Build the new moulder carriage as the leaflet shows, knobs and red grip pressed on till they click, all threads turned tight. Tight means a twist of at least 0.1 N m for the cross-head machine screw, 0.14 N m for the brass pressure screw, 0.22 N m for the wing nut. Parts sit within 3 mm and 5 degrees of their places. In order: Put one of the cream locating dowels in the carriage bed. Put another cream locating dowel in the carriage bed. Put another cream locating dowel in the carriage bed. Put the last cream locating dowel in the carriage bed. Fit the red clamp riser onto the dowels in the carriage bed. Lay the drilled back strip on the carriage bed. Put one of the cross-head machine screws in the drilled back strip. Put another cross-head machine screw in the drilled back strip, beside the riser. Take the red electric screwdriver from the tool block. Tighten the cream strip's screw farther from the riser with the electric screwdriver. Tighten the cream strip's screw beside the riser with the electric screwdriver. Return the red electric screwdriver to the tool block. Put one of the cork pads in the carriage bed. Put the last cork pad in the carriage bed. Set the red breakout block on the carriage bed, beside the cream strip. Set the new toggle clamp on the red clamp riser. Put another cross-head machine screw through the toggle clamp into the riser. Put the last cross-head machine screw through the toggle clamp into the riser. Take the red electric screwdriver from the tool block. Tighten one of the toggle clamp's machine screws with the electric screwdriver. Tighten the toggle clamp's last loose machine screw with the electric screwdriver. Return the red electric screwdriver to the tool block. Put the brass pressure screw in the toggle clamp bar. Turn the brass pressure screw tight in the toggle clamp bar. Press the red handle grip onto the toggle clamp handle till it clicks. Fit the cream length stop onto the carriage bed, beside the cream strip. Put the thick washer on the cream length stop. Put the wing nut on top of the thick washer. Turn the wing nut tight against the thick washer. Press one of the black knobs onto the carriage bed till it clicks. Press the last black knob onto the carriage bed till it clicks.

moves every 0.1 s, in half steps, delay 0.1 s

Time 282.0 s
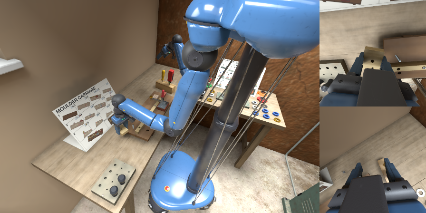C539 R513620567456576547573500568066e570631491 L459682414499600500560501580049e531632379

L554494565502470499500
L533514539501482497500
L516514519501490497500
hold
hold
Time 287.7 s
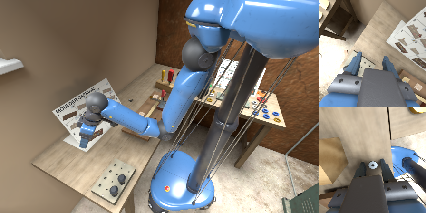C539 R559704543500600500589500454044e582632467 L431641359462593499498500600062e519630371

R500502500500498500460
R500502500500500500460
R500502500500500500461
R500502500501500502500
hold
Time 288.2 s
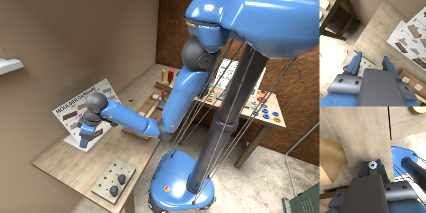C539 R559704543500600500589500454025e582632467 L431641359462593499498500600062e519630371

hold
hold
R487472495500496500500
R468440489500490500500
R441424480500480500500
R417422472498472501500
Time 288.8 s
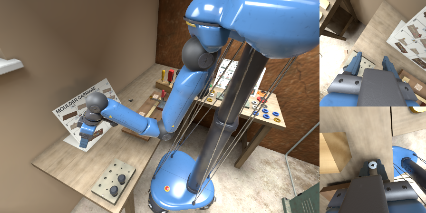C539 R556697542500600501590501457025e583632466 L431641359462593499498500600062e519630371

R407422470498470501500
R405424467498468501500
R407434457498466501500
R411448446498466501500
R414464431498464501500
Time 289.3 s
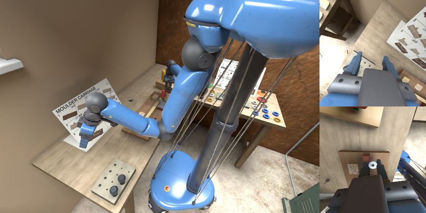C539 R531677532500600501599500485025e582633472 L431641359462593499498500600062e519630371

R419476417498464501500
R421488408498462501500
R422496400498462501500
R423500398498462501500
R423500398498460501500
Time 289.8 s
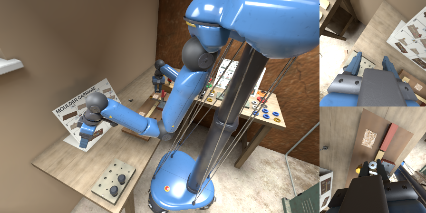C539 R509671509500600501598500520024e578633475 L431641359462593499498500600062e519630371

R423500398498460501500
R423498398498462501500
R424498397498462501500
R426500396498460501500
R434504394498460501500
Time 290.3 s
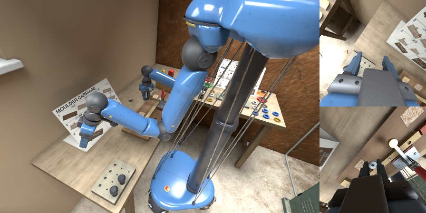C539 R487671481500600501584500555024e565631475 L431641359462593499498500600062e519630371

R446508391498462501500
R461512385498462501500
R473516382498460501500
R484520378498462501500
R494526380498464501500
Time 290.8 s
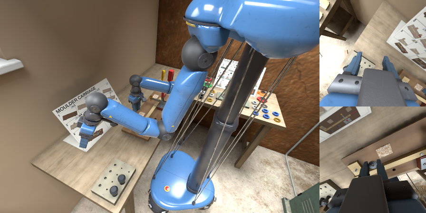C539 R474674450500600500558500581024e551628468 L431641359463593499498500600062e519630371

R499534407498472501500
R498536441498482501500
R497524472498490501500
R498506492
hold
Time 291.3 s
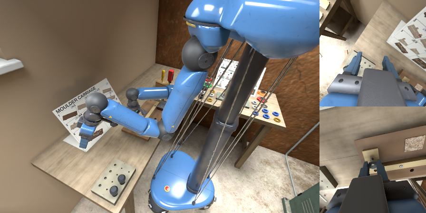C539 R473682429500600500538500592024e547625460 L431641359463593499498500600062e519630371

hold
R498504501
R494510501
R496512500
R498512501
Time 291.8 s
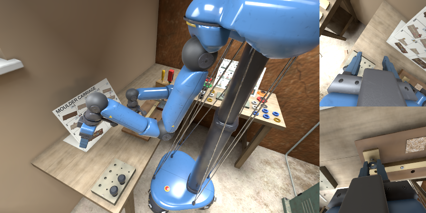C539 R472684429500600500538501592024e546625460 L431641359462593499498500600062e519630371

hold
hold
R502500499
hold
hold
hold
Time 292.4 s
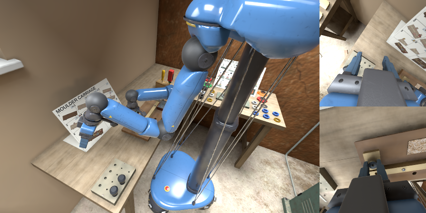C539 R472685429500600500538501592024e546625460 L431641359462593499498500600062e519630371

R501506502
R501512502
R502516499
R502516499
hold
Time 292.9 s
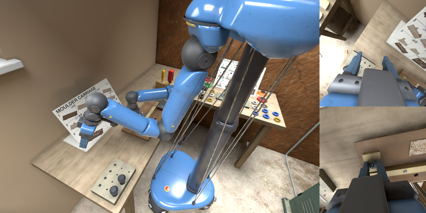C539 R472688429499600500538501592024e546625460 L431641359463593499498500600062e519630371

hold
hold
R503500501500500500513
hold
hold
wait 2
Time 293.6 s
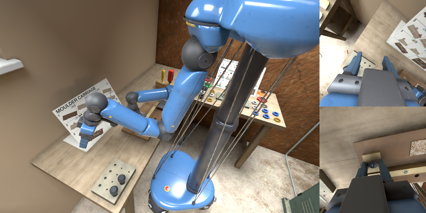C539 R472689429500600500538500592037e546625460 L431641359463593499498500600062e519630371

R500500500
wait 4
R497502499
hold
hold
R498480501
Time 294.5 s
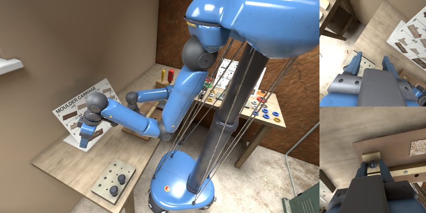C539 R472689429500600500538500592038e546625460 L431641359462593499498500600062e519630371

R497458508500498500486
R489452546500488500500
R483458587500478500500
R479474611500472500500
R476492619500470500500
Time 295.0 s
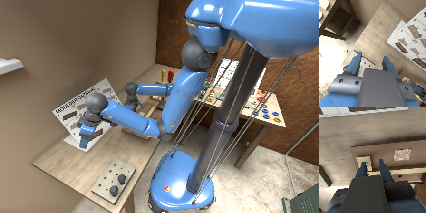C539 R469679442500600499527501596035e546625464 L431641359462593499498500600062e519630371

R474510620502470499500
R473520621503468501500
R474524622503468501500
R475524622502468499500
R475524622500468500500
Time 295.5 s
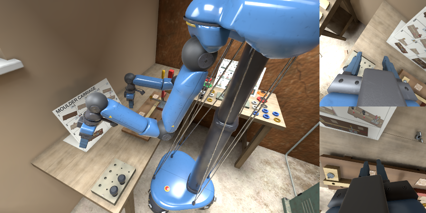C539 R462683476500600499497501600024e543625474 L431641359462593499498500600062e519630371

R474524622501470502500
R474524622503470501500
R474524620503470501500
R478520605501472502500
R484514581501478502500
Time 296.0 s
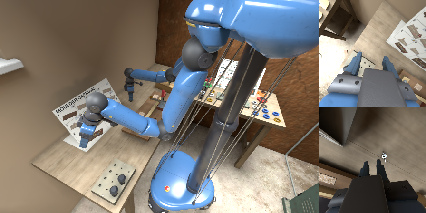C539 R456690509500600499468501595024e532618487 L431641359462593499498500600062e519630371

R491508545503488501500
hold
hold
hold
hold
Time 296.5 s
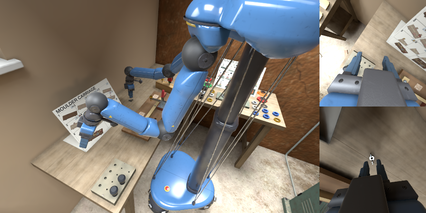C539 R454691518500600500461500592024e528614492 L431641359462593499498500600062e519630371

hold
R499520498
R499538494
R500544496
R499538498
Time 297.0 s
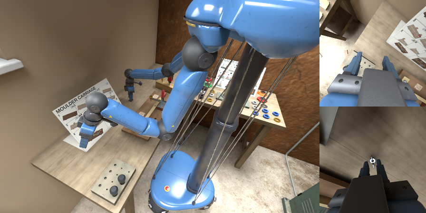C539 R454697517500600500461500592024e526612493 L431641359462593499498500600062e519630371

R500522500
hold
hold
R502500499500502500476
hold
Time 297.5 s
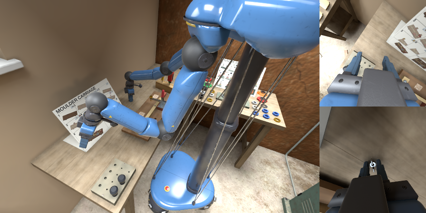C539 R454701517500600500461500592024e523610493 L431641359462593499498500600062e519630371

hold
hold
hold
hold
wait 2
R503476487500488500500
